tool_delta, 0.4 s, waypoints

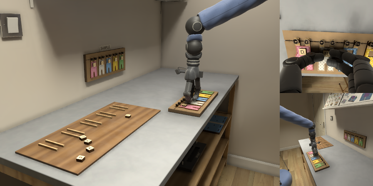R 255 388 1196, 1 100 0, 49 0 87, 9, tips 0 -18 160, 15 17 160, -15 11 159. Base. Camera 418, 0 28 96, 100 -1 0

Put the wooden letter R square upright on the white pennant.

R500499504501500499491t500503497i500493497m500500500 B500500500
